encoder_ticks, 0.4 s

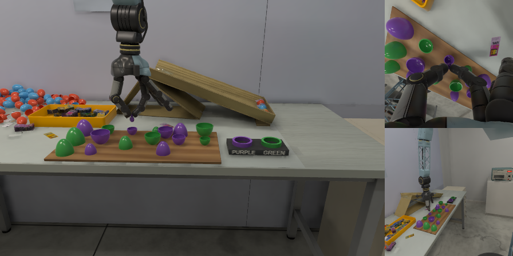R joints 6 83 2 86 1 12 48, 680 -39 90, -2 4 -100, 58 -82 -5, 2, tips 0 -13 176, 30 119 162, 0 12 178, -30 119 162. Torso joints 908. Camera -148 -324 355, 93 10 -35, 11 -99 1
2120,2998,2072,3026,2055,2186,2595,2,0,-13,176,30,119,162,0,12,178,-30,119,162,908

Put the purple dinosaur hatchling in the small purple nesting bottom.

2119,3038,2072,2984,2057,2187,2593,0,0,-12,175,30,120,162,0,9,177,-30,120,162,908
